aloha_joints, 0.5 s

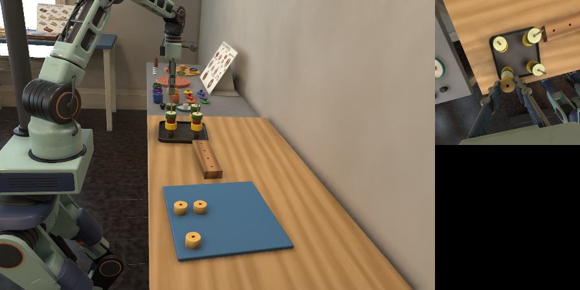R joints -55 32 -3 77 2 71 52, 371 446 181, 0 0 -100, 0 -100 0, 35. Torso joints 344. Base. Camera 278 -940 578, 20 89 -42, 98 -17 9
[-0.960, 0.561, -0.061, 1.349, 0.029, 1.234, 0.904, 0.25, 0.344, 0.000, 0.000, 0.000]

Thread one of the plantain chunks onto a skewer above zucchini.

[-0.957, 0.600, -0.057, 1.421, 0.031, 1.121, 0.902, 0.18, 0.344, 0.000, 0.000, 0.000]
